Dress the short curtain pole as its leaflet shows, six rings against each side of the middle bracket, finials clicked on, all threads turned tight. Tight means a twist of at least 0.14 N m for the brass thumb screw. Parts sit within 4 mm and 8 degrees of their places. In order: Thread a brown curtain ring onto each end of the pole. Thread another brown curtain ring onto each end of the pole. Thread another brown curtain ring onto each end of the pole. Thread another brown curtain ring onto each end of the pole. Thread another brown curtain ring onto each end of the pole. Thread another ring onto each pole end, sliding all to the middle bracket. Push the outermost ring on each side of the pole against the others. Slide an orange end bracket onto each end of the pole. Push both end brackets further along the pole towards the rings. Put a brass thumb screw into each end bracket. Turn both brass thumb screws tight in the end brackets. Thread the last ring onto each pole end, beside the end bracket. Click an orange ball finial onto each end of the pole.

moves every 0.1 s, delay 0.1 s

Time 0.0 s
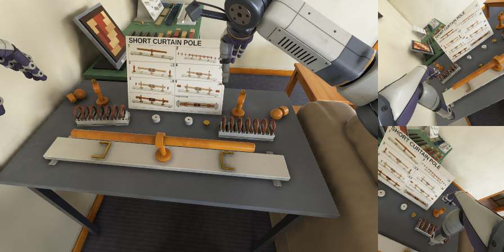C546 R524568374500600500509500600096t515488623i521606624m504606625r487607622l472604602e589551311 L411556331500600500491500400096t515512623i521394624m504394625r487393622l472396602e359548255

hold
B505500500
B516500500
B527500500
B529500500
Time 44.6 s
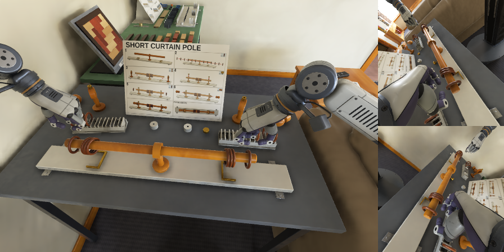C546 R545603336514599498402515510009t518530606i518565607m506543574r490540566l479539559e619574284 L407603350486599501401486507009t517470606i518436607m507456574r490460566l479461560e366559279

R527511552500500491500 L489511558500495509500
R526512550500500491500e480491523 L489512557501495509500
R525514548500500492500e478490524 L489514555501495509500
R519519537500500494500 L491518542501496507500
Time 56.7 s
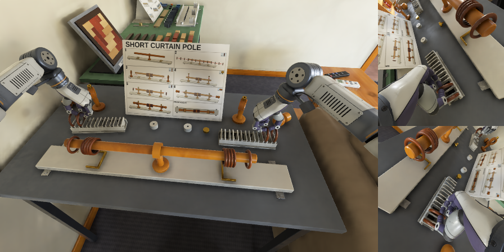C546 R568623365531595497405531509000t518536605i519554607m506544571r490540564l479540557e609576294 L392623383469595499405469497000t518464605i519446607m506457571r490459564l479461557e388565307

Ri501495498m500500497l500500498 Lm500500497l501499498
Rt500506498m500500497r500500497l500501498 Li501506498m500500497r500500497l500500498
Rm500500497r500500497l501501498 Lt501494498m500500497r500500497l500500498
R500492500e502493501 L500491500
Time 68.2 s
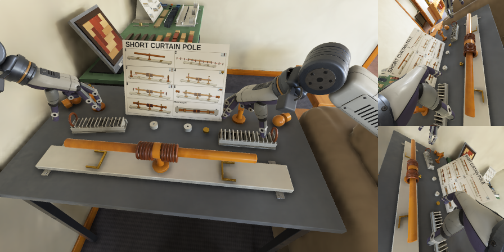C546 R536590342500600500424500565096t515488623i524605625m506604625r490540566l479539560e619572285 L416590354500600500413500451096t515512623i523398626m506394625r490460566l479461560e363555271

R504502512500510500500t500512501i500488501m500488500 L495501513500490500500t500487502i500509500m500512500
R507503524500519500500 L491503527500479500500
R509504532500525500500t500515501i500488500m500488500 L487504537500471500500t500486501i500509500m500511500
R510504534500527500500t500502500i500501500m500499500 L486505540500470500500i500507499m500505500
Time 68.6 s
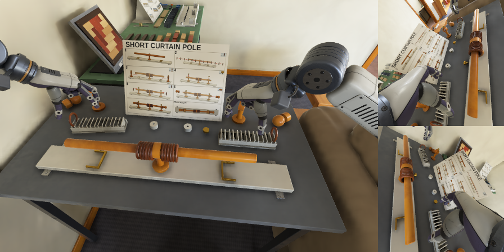C546 R538591348500600500435500576081t515498624i524594626m506595625r490540566l479539560e617572287 L414591360500600500422500437081t515502625i523407626m506405625r490460566l479461560e364556274

R510504534500527500500t500507501i500498500m500496500r500500499l500500499 L486504539500470500500i500503500m500505500e506499515
R510503535501528500500t500504500i500496500m500495500r499500500l500499500 L486504539501469500500i500503500m500505500
R510504534501528500500i500496500m500495500 L486503539501469500500t500499498i500501500m500504500
R510504534501528500500i500496500m500496500l500500501 L486504540501469500500t500503500i500503500m500503500r500500499
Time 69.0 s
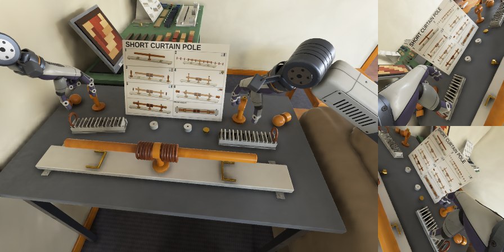C546 R541592359500600500461500592072t515505625i524591626m506591625r490540566l479539559e614572291 L409592373500600499448500414070t515495625i523411626m506410625r490460566l479461560e366556278

R510504534500527499500t500502500i500499500l500501500e482497517 L486504540500469501500t500496501i500505500m500505500r500500497l500500498
R510505534500527499500t500501500i500498500m500499500r501500500e481494518 L486505540500469501500t500499500i500499500m500501500r499500500l501500500
R510505535500527499500t500504500m500498500r501500499l500500499 L486505540501469501500t500493500i500501500m500502500r500500499l500500499
R511507536500528500500t500499500m501500500r501500500l500499500 L485507541501469500500t500491499i500502500m500503499r500500497l501499498
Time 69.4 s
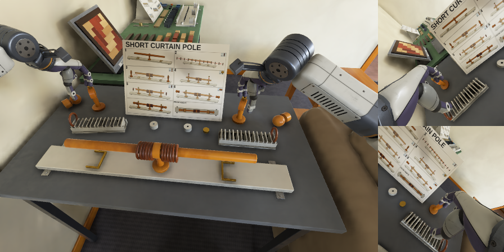C546 R545594374500600500501500600066t515507625i524588626m506587625r490540566l479540559e605570299 L403594390501600499491500400065t515494625i523414626m506414625r490460565l479461559e373557291

R511511540501527500500 L484511545500470500500t500501500i500499500m500498500r500500501l500500501
R512517542501525499500t500498500m500501500 L483517548500472501500
R511520539500520499500 L485520545500477501500t500505500r500500502l500500502
R510519532500514500500r499500500 L488520537501484501500r500500501e533501531
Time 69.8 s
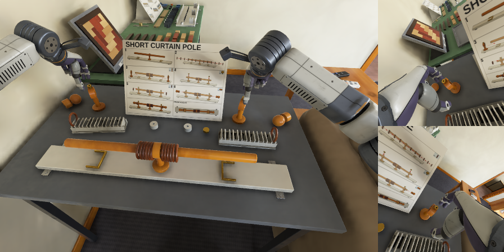C546 R549597387500600500532500595066t515507625i524588626m507587625r491540566l478539559e597570304 L398597405501600500525499403063t515492625i523413626m506414625r490460565l479461559e382558302

R506512518501508500500 L492513521501491501500
R502505507 L496505508
hold
R500500499
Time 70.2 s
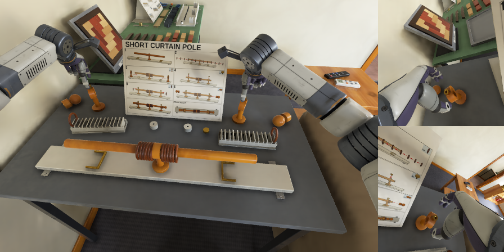C546 R552603395500600500545500589066t515506625i524588626m506587625r490540566l478539560e590571307 L394603414500600500539500408066t515493625i523413626m506412625r490460566l479461560e390559309

hold
hold
hold
hold
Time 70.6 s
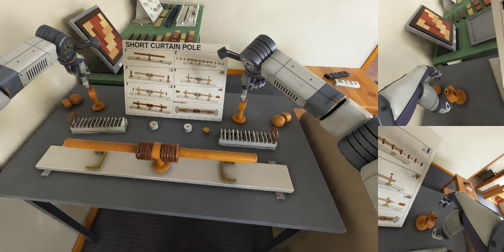C546 R552603395500600500545500589066t515506625i524588626m506587625r490540566l478539560e590571307 L394603414500600500539500408066t515493625i523413626m506412625r490460566l479461560e390559310

hold
R500510500500498500500 L500510500
R501519501499497500500 L500520500
R501526501499497500500 L500526500
R501525501500498500500 L500524500
R500524500 L500523500
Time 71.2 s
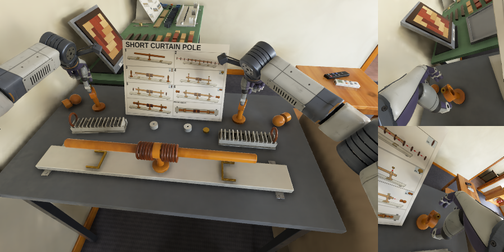C546 R552610395500600500542500591066t515506625i524588626m506587625r490540566l478539560e591575306 L394610414500600500539500408066t515493625i523413626m506412625r490460566l479461560e391562309

R500521499 L500521499
R500513500 L500514500
L500506500
hold
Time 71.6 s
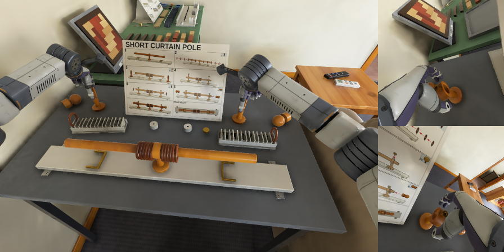C546 R552617395500600500541500591066t515506625i524588626m506587625r490540566l478539560e591578305 L394617414500600500539500408066t515493625i523413626m506412625r490460566l479461560e391565309

Rt500505500i500495500m500494500 Lt500496500i500504500m500506500
Rt500511500i500489500m500488500 Lt500490500i500510500m500512500
Rt500511500i500489500m500488500 Lt500490500i500510500m500512500
Rt500511500i500489500m500488500 Lt500490500i500511500m500512500
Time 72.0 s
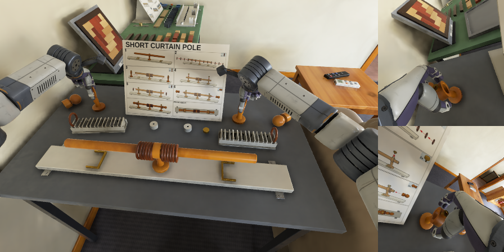C546 R552617395500600500541500591052t515513625i524580626m506579625r490540566l478539560e591578305 L395617414500600500539500408053t515487625i523419626m506420626r490460566l479461560e391565309

Rt500509500i500494500m500495500 Lt500490500i500505500m500505500
Rt500499500i500499500m500499500 Lt500503500i500506500m500500499
Rt500504499i500498499m500498499r500501499l501501499 Lt500498499i500502499m500502499
Rt501509498i500496499m500496498r500500497l501501497 Lt500493498i500504499m500505498r500500498l500500498
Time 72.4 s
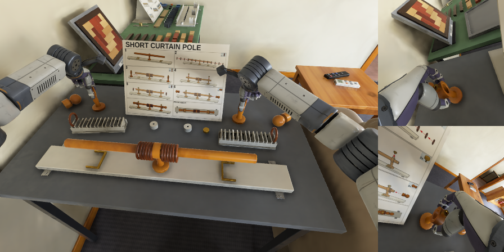C546 R552617395500600500541500591045t515515625i524575626m506575626r490540566l478539559e591578305 L394616414500600500539500408046t515486625i524425626m506425625r490460566l479461560e391565309

Rt501512498i499495499m500495498 Lt501486498i500504499m500507499r500500497
Rr500500497 Lm500506499l501500497
Rt501512498i499493499m500493499r500500497l501500498 Lt501487498i499506499m500507498r500500497
Rl501500498 Lm500507498r500500497l501499498
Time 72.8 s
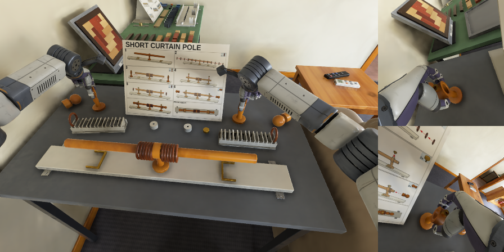C546 R552617395500600500541500591043t515517624i523575625m506575625r490540563l479540557e591578305 L394617414500600500539500408043t515484624i524425625m506426625r490460563l479461557e391565309

Rr500500497l500500498 Ll501500498
Rt500512498r500500497l500500498 Lt501488498r500500497l500500498
R500491500e502492502 L500491500
R500475500r500501497l500501498 L500475500r500499497l500500498
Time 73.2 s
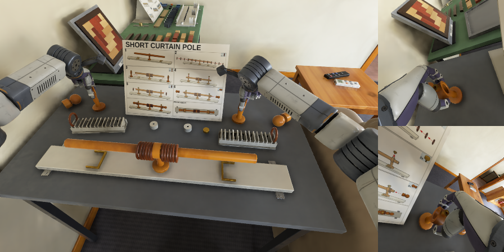C546 R552617395500600500541500591043t515517624i523574625m507574625r490540560l479540554e591578305 L394617414500600500539500408043t515484624i523426625m506426625r490460561l479460555e391565309

R500458500 L500457499
R500449498 L500446499500501500500r500499498l500499498
R500450492500499500500i500494499r500501499l500501499 L500449492499502500500e493479496
R501458482499497500500 L500459480499505500500e481482485
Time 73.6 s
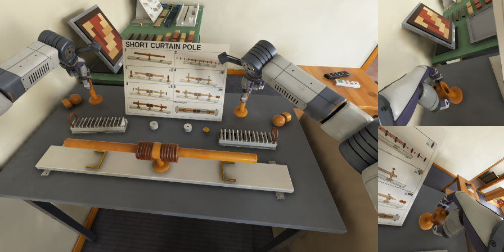C546 R552601395500600500541500591043t515517624i523574625m507574625r490541557l478541552e592569307 L394600414500600501539501408043t516484624i523426625m506426625r490459557l479460552e390558309

R503472469499495500500 L499474464499508500500r499499499l500499499
R505485455500493500500r500501499 L498486452500511500500
R505495446500492500500e538506474 L498495444500512500500
R506500443500491500500e538505471 L499500441500513499500r500498499
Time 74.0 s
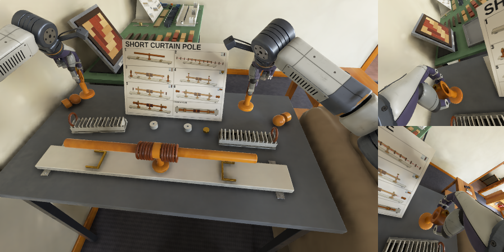C546 R553591382500600500535499594043t515517624i524574625m507574625r490542556l478541551e603569301 L394591400500600500529500404043t516484624i523426625m506426625r490458556l478459551e376555295

R506501443499491500500 L499501441499513499500
R505501444499491500500 L499501442499514499500
R505502444499491500500 L499501442499514500500
R505501443499491500500 L499501442499514500500
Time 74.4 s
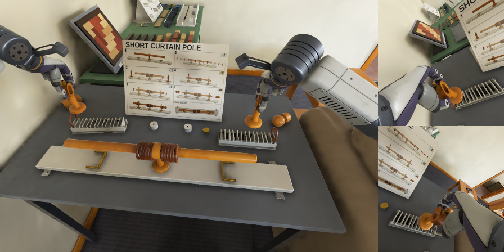C546 R555592364500600501525499597043t515517624i524574625m507574625r490542556l478541551e612571292 L394592381500600500514500401043t516484624i523426625m506426625r490457556l478458551e367555280

R505504444499492500500 L500504443500513499500
R503510445499492500500e526500466 L500509444499512499500
R500522450499493500500 L501520448499510499500
R496533458 L503533455499507500500
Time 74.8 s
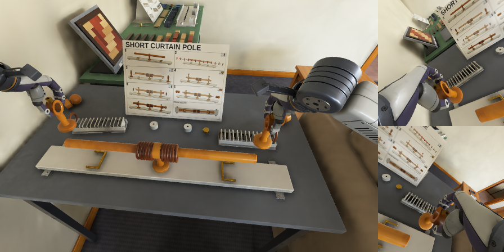C546 R557593343501600501514499599043t515517624i524574625m507574625r490542556l478541551e623572280 L394593359500600501497501400043t516484624i523426625m506426625r490457556l478458551e360552259

R493539469499498501500 L505540466
R492539479 L505539477500502499500
R494529488499499500500t502512498r499501499l500500499 L504530486
R497515495
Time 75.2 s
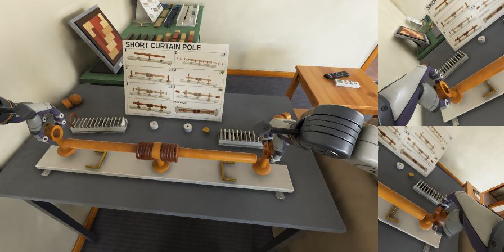C546 R555606329500600501510499600043t515517624i524574625m507574625r490542556l478541551e627576271 L395606345500600500490500400043t516484624i523426625m506426625r490457556l478458551e358549246

R499504498 L500505498t500488498i500506499m500507498
hold
R500500500
hold
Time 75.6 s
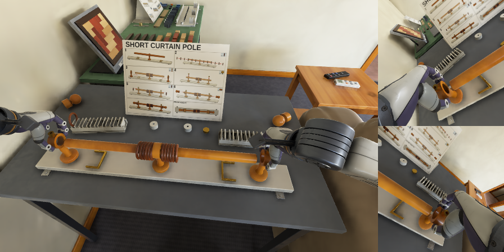C546 R554610328500600500509500600043t516516624i524574625m507574625r489543555l478542551e627578270 L396610343500600500490500401043t515484624i524426625m506426625r490457556l478458551e358549245

hold
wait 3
R494501500502500499500 L506501499500499501500
R490502501503499499500 L512502499501499502500
R489505501503499499500 L512504499501499502500
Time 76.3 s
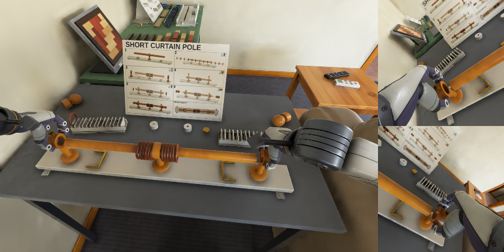C546 R553610328501600501509499600043t516516624i524574625m507574625r489543555l478542551e627578271 L397610343500600500491500400043t515484624i524426625m506426625r490457556l478458551e358549245

R494506501t500509499i499496499m500495498 L507506499t500491499i500504499m500505498
Rt500503500i500499500m500498500 Lt500497500i500501500m500502500
Rt500499500i500501500m500501500 L501502499501500500500t500501500i500499500m500499500
Rt500497500i500503500m500503500 Lt500503500i500497500m500497500
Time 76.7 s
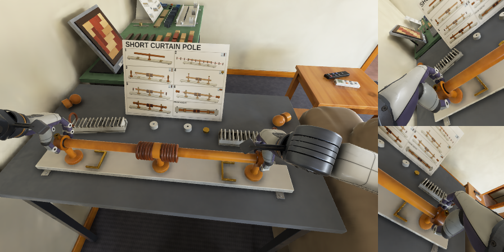C546 R551612328502600503509497600045t516515624i524575625m507574626r489543555l478542551e625581272 L399612343498600502491501400045t515485624i524425625m507426625r490457556l478458551e358549246

Rt500495500i500505500m500505500 L500500500t500505500i500495500m500495500
Rt500494500i500507500m500508500r500498504l501499504 Lt500505500i500493500m500492500r500502504l500501501
Rt499498500i500505500m500506500r500499504l500499503 Lt500502500m500494500r500501503l501502505
Rr500498507l501498506 Lm500497500r500502507l500501504
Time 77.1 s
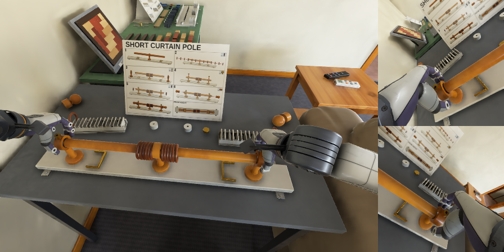C546 R551612328502600503509497600057t516510624i524582625m507582626r490541558l478541553e625580272 L399612343498600502491502400057t515490624i524419625m507418625r490458558l478460553e358549246

Rr500499504l500499503 Lt500499500r500501504l500501503
Rr500500502 Lr500500504l500500502
Rr500500502l501500502 Lr500500502
Rr501499503l501500502 Lr500500502l501500502
Lr500500502
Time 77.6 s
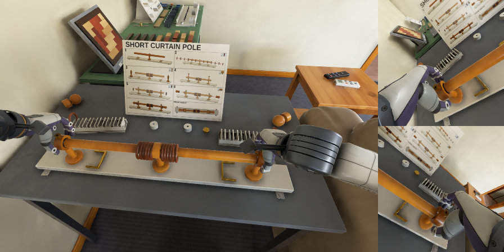C546 R551612328502600503509497600057t515511624i524582625m507583626r490541563l478539557e625580272 L399612343498600502491502400057t515489624i524418625m507418625r490459564l478460557e358549246

Rr500500502l500500502 Lr500500502l500500502
R507501499500500503500 L494500500499500496500r500501501l500500502
R518501498499500510500 L482501501497501490500r500501501
R526501497499500515500 L473501502497501485500e499499488
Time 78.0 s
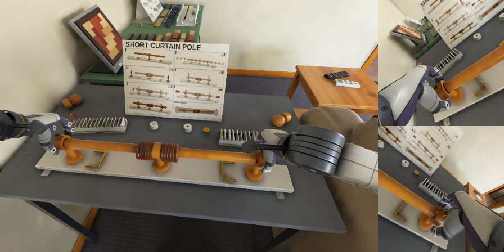C546 R552612328499600503509497600057t515511624i524582625m507583626r490540566l478539559e625580271 L398612343501600501491501400057t515489624i524418625m507418625r490459566l478460559e358549246

R526501497500501517500 L473501503498501483500
R519503498500501516500t500512500i500488500m500488500 L480502503498500485500t500488500i500512500m500512500
R512505500500500513500 L488506502498500487500
R507508501501500512500t500512500i500488500m500487500 L494509501498500488500t500488500i499512500m500512500
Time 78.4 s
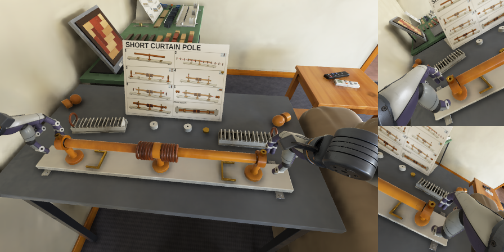C546 R560613327479598502510500600046t515516624i524577626m507577626r490540566l478539559e635573254 L390613344521598498490500400045t515484624i524423625m507424625r490460566l478460559e358549243

R504511501501500513500t500510500i500487500m500487500 L497512501499500487500t500490500i499512500m500512500
R502514500501500515500t500509500i500489500m500488500 L499514501499500486500t500491500i500512500m500511500
R500517501502500516500t500510500i500494500m500494500 L500516501499500485500t500490500i500505500m500505500
R500518501502500516500t500501499i499498499m499498499 L501517501498500484500t500496500i500504500m500504500
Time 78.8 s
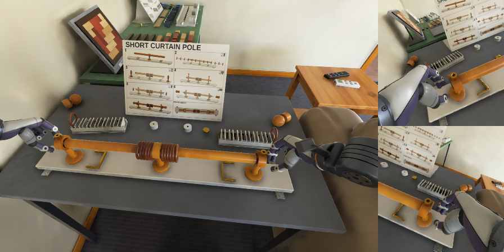C546 R560617328462592503509500600018t515529624i524562626m507561626r490540566l478539560e637570245 L390617344538592496490500401018t515471624i524438626m507438625r490460566l478460559e358550244

R499518501502500517500t500505498i499496499m499496498r500500499l501500499 L501518501498500483500t500497500
R500517501502500516500t500501500i500499500m500498500r500500501l501500500 L501518501498500484500t500498499i500503499m500502499
R500517501502501516500t500505499i500497499m500497499r500500499l501500499 L500517501498500484500t500493498i499505499m499504499r500500498l501500498
R500514501501501513500t501508498i500497499m500497499r500500497l500500497 L501513501499500487500t500499500i501500500m499500500r500500501l501500500
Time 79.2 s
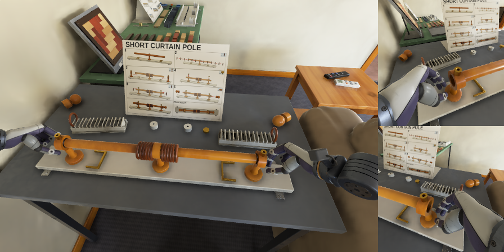C546 R559623328443582506509500600011t515533624i523559625m506558625r490540566l479539559e638569240 L391624344557582494490500401011t515466624i524441625m507441625r490460566l478460559e358552248

Rt500501501i500500501m500501501r500500501l500500501 Li500499501r500500501
Rt500499500i500501500m500500501r500500501l500500501 Lr500500501
Rt500502500i500499500m500499500r500501499l501500500 Li500499500m501499500
Rt500498501i500501500m500501500r500500501l500500501
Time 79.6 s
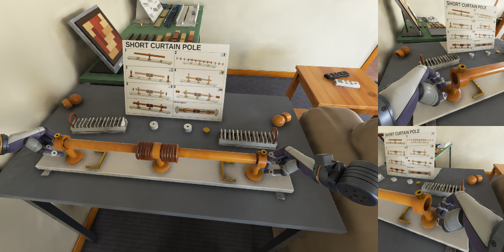C546 R559626328436577506510500599006t515536623i523558625m506557625r490540565l479539559e638569238 L391626344564577493490500401010t515466624i524441626m506441625r490460566l479461559e358553251

Rm500502500r500500501
hold
R499500500
R496500500 L503500499
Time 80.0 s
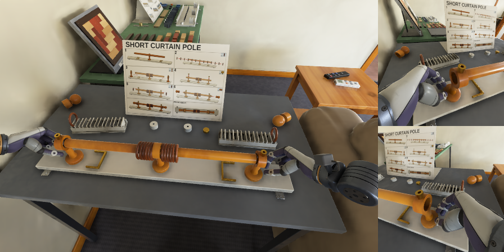C546 R559626328436577506510500599010t515534624i523559625m506559625r490540566l478539560e638569238 L391626344564577493490500401011t515466624i524441625m507440625r490460566l479461559e358553251

R493500501 L507500499
R491500501 L509500499
R490500501 L510500500
R490500501 L510500499
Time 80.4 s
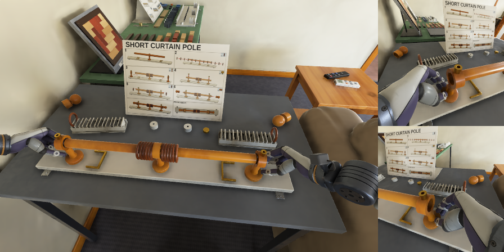C546 R557626328436577506510500599010t515534625i523559625m506559625r490540566l478539560e638571239 L394626344564577493490500401011t515466624i524441625m507440625r490460566l479461559e358553251

R490500501 L510500499
R489500501 L510500499
R488500501 L512500499
R485500501 L515500499
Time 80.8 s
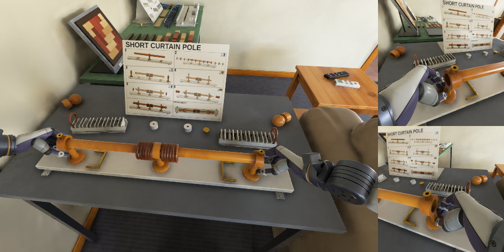C546 R553626329436577506510500599010t515534625i523559625m506559625r490540566l478539560e637574241 L397626344564577493490500401011t515466624i524441625m507440625r490460566l479461559e358553251

R483500502e495511511 L518500498
R481500502 L519500498
R481500502 L519500498
R480500501 L519500498
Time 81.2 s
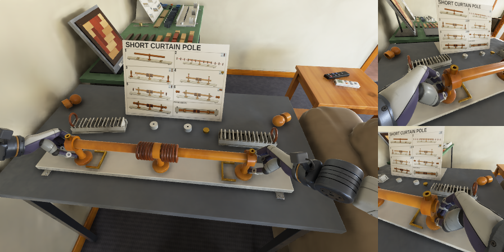C546 R546626329436577506510500599010t515534625i523559625m506559625r490540566l478539560e635579245 L404626343564577493490500401011t515466624i524441625m507440625r490460566l479461559e358553251

R482500502 L519500498
R486500502 L515500499
R490500501 L511500499
R492500501 L507500499
